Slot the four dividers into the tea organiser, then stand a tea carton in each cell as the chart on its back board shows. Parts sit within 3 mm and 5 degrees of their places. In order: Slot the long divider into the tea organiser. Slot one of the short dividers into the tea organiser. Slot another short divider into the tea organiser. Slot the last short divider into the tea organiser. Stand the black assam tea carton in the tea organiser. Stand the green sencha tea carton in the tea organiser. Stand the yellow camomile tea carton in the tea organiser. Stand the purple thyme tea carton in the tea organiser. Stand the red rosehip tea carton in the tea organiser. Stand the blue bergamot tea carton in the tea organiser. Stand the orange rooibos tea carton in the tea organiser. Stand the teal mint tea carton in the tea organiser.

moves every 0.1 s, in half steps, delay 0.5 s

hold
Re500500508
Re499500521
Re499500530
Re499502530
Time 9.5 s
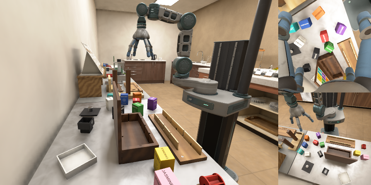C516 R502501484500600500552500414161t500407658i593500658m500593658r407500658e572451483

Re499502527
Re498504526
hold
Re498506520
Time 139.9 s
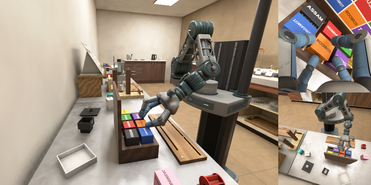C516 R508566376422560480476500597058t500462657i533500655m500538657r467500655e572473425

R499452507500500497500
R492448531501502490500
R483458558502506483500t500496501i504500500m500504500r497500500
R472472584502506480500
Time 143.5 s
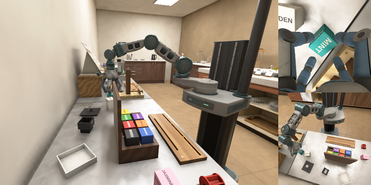C516 R449568488500600500504500600065t500458658i542500658m500542658r458500658e518482486

Rt500506500i494500500m500493500r507500500
Rt500505500i497500500m500496500r503500500
Rt500505499i493500498m500492498r507500498
Rt500505500i496500500m500494500r505500500
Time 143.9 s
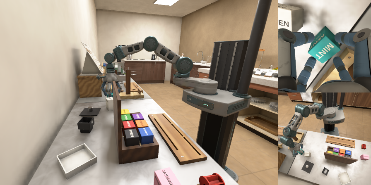C516 R449573487500600500504500600065t500458658i542500658m500542658r458500658e517484487

Rt500505500i496500500r505500500
Rt500504500i502500500m500496500r499500500
Rt500501500i499500500m500499500r502500500
Rt500503499i494500498m500495498r507500498
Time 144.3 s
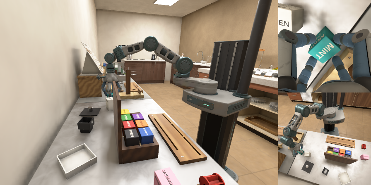C516 R449573487500600500504500600057t500463658i538500657m500538658r462500658e517484487

Rt500506498i488500497m500490496r512500496
Rt500507497i487500496m500489495r514500495
Rm500491496
Rr512500496
Rm500492497
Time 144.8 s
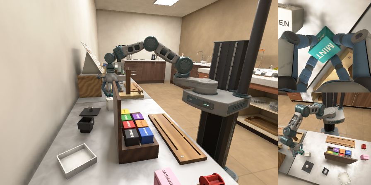C516 R449573487500600500504500600045t500468657i537500657m500532657r464500658e517484487

hold
Ri488500496
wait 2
R499472499501496499500
R500444497501490499500
R506426494500478500500
R513424490500468500500
R522426480500462500500
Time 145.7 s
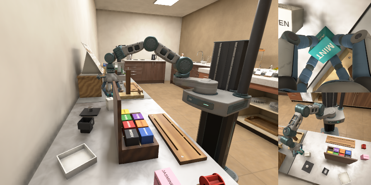C516 R449573487500600500504500600042t500469656i535500657m500530656r466500657e517484487

R532432467500460500500
R543444458500460500500
R551458452500462497500
R554472447500462497500
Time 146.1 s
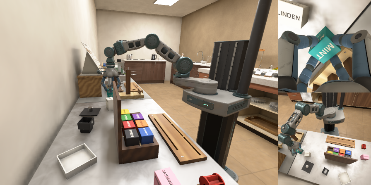C516 R450562486500600500493500600042t500469656i535500657m500530656r466500657e519481486

R557480444499460499500e545474493
R558488442499460499500
R558492442501462499500
R557496438501462499500
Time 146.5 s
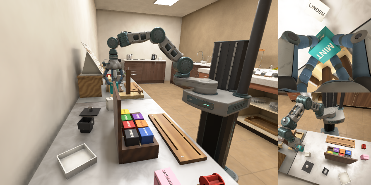C516 R457549479499600500465499594042t500469656i535500657m500530656r466500657e527472484

R555500437499462499500
R554502438499462499500
R552504437499460499500
R551506432499460499500
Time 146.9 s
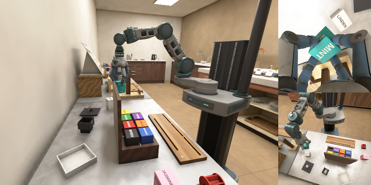C516 R469545467500600500439500580042t500469656i535500657m500530656r466500657e537465482

R548506433499462499500
R544508431501462499500
R539510427501460499500
R535510426499462499500
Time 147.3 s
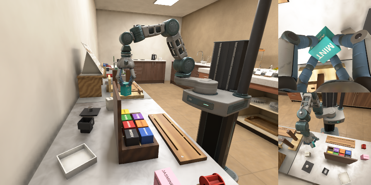C516 R481545454500600500419500559042t500469656i535500657m500530656r466500657e545461478

R531510424499462499500e499510472
R524512423500460500500
R518514420500460500500
R508518419499462499500
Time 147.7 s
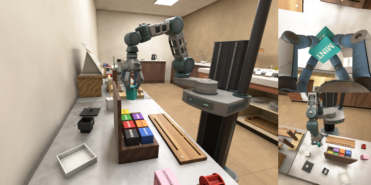C516 R490547439500600501406500534042t500469656i535500657m500530656r466500657e550459474

R500520422499464499500i487499495r512499496
R494528439499468501500
R492532459499476501500
R494524480499488501500
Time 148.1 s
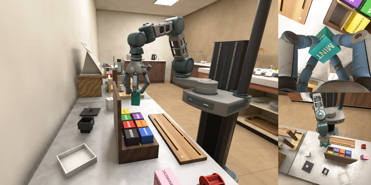C516 R496549423500600501400500505042t500469656i535500657m500530656r466500657e549460467

R497512494500496500500
R500504500
Ri488499496r512499496
hold
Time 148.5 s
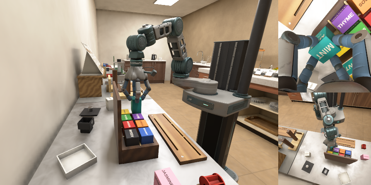C516 R496554408500600500402501480042t500469656i535500657m500530656r466500657e545463456

hold
R500502500
R499508499i487499496m499492498r512499496
R499514499501500501500
R500518500
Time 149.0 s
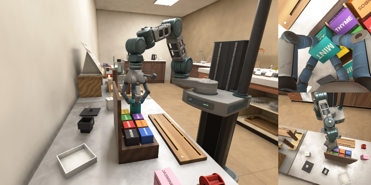C516 R496557407501600500403501477042t500469656i535500657m500530656r466500657e543465454

hold
R500504500
Rt500505499i487499496m499492497r512499496
Ri487499496m499492497r512499496
R500502500i487499496m499492497r512499496
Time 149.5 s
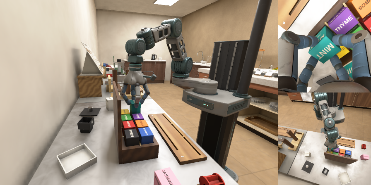C516 R495558407500600501403500477042t500469656i535500657m500530657r466500657e543466453

R500516500t500505498i487499496m499492497r512499496
R500530500i487499496m499492497r512499496
R500526500i487499496m499492497r512499496
R500516500t500504499i490499497m499494498r509499497
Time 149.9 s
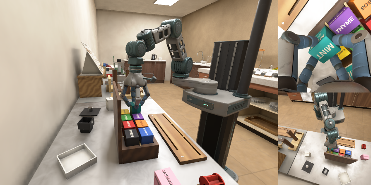C516 R495560407500600501403500477042t500469656i535500657m500530657r466500657e543466453

Rt500501500i497500499m500498499r503500499
R500502500t500499500i501500500m500501500r499500500
Rt500497500i503500500m500503500r497500500
Rt500496500i504500500m500504500r496500500
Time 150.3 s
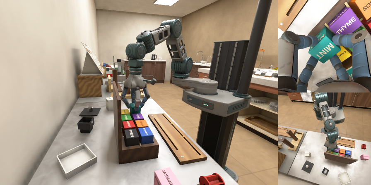C516 R495562407500600501403500477042t500469657i535500657m500530657r466500657e542467452

hold
Rt500497500i501500500m500505500r499500500
Rt500497500i499500500m500504500
Rm500504500
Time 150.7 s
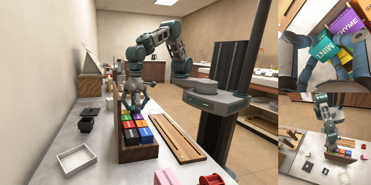C516 R495565407500600501403500477044t500468657i537500657m500531657r464500657e541468451

hold
hold
hold
R500478500497500500500
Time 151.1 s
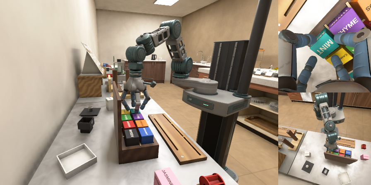C516 R495565407500600501403500477053t500464657i540500657m500535657r461500657e541468451

R501458499496504502500
R508462494492516506500
R518480487486526509500t500493500i507500500m500507500r493500500
R522490483482532510500t500481500i519500500m500519500r481500500
R524492481480532512500t500470500i530500500m500530500r470500500
R524494478480532512500m500525500
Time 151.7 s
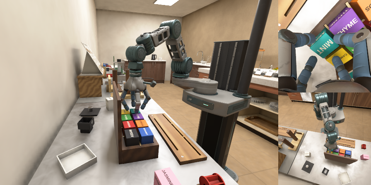C516 R495564407500600500403500477058t500462657i538500657m500538657r462500657e542467452

R524492478482532510500i515500500
R524490478480532509500t500496500m500506500
R524488478479532510500
R522488480480532512500
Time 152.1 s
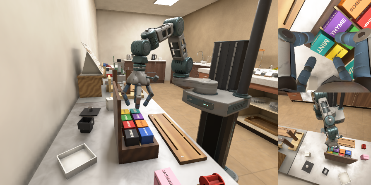C516 R498558404493599492400493493072t500454657i545500657m500545657r455500657e547463457

R522486480480532512500e534494513
R522486480482534510500e534498511
R522484480482534510500
R522486480480532512500
